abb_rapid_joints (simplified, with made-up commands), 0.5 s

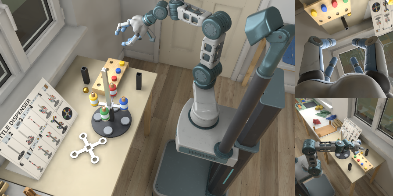R joints 77 -50 -4 110 -29 30 -29, 564 -231 379, 72 11 -69, 59 42 69, 70, tips 0 -44 157, 45 0 157, 0 45 157, -45 0 158. Torso joints 583. Base. Camera 136 819 1281, 16 -60 -78, -96 -29 2
MoveAbsJ [76.6,-50.0,-4.3,109.8,-29.1,30.4,-29.3], v10, fine, tool0;
g_MoveTo 70.1;
Set_thumb [0.0,-44.4,157.4];
Set_index [44.7,0.0,157.5];
Set_middle [0.0,44.7,157.3];
Set_ring [-44.7,0.0,157.7];
Set_torso [583.3];
Set_base [0.0,0.0,0.0];

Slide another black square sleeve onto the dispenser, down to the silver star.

MoveAbsJ [91.7,-53.3,5.7,131.3,-37.8,-2.4,-66.6], v300, fine, tool0;
g_MoveTo 70.0;
Set_index [44.7,0.0,157.4];
Set_middle [0.0,44.8,157.2];
Set_ring [-44.7,0.0,157.6];
Set_base [0.1,0.0,0.0];
